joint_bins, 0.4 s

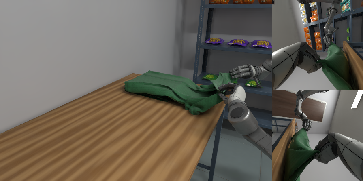R joints 3 37 2 121 115 -44 -111, 574 -197 123, 81 53 -24, -32 75 58, 0, tips 18 44 133, 26 61 136, 6 60 136, -11 54 132. L joints 12 52 -41 116 -4 20 -4, 553 116 125, 81 -55 -20, 38 75 -55, 1, tips 18 -44 133, 25 -61 135, 7 -62 136, -11 -55 131. Torso joints 659. Base. Camera 369 1051 475, 54 -76 -36, -82 -58 0

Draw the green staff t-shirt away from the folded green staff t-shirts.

117 110 139 120 142 108 86 0 128 128 128 128 128 128 128 128 128 128 128 128 114 118 131 120 117 146 105 1 128 128 128 128 128 128 128 128 128 128 128 128 128 128 128 128
